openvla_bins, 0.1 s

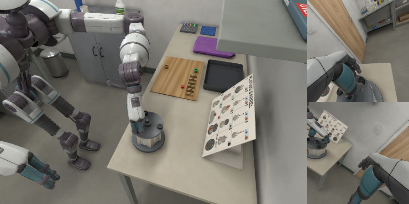R -353 205 505, 2 68 73, 96 19 -20, 119, tips 21 -14 152, 30 130 154, 6 130 155. L -79 111 808, 1 67 74, -27 -71 65, 33, tips 22 -31 154, 34 -84 155, 9 -84 154. Base. Camera 844, -2 -68 -73

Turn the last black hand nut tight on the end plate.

128 128 128 128 128 128 255 128 128 128 128 128 128 128 128 128 128 128 128 127 108 107 69 128 127 128 128 128 128 128 128 128 128 128 128
